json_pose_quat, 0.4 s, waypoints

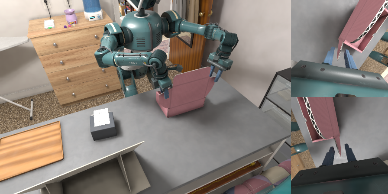R 573 -159 198, -2 20 -98, 99 -9 -4, 34. L 593 129 198, 0 -20 -98, -98 -17 3, 32. Base. Camera 1166 -550 805, -67 33 -66, 46 89 -3
{"right": {"position": [0.573, -0.159, 0.198], "rotation": [0.083, -0.737, -0.668, -0.060], "gripper": 0.034}, "left": {"position": [0.593, 0.129, 0.198], "rotation": [0.075, 0.763, -0.639, 0.063], "gripper": 0.032}, "base": [0.000, 0.000, 0.000]}

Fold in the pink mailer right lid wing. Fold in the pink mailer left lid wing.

{"right": {"position": [0.573, -0.159, 0.192], "rotation": [0.083, -0.738, -0.667, -0.061], "gripper": 0.025}, "left": {"position": [0.593, 0.129, 0.190], "rotation": [0.077, 0.763, -0.639, 0.062], "gripper": 0.027}}
